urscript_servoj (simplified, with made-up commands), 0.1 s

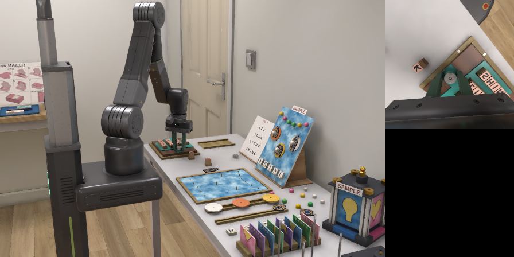R joints -48 39 113 0 28 -2, 347 222 42, 0 0 -100, -77 64 0, 31. Torso joints 463. Base. Camera -217 -1478 653, 33 90 -28, 94 -35 -1
servoj([-0.8385, 0.6848, 1.9710, 0.0008, 0.4907, -0.0351])
rq_move(182)
set_torso([0.463])
set_base([0.000, 0.000, 0.0000])

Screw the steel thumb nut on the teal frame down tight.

servoj([-0.8415, 0.6836, 1.9726, -0.0064, 0.4907, -0.5406])
set_base([0.000, 0.000, 0.0001])
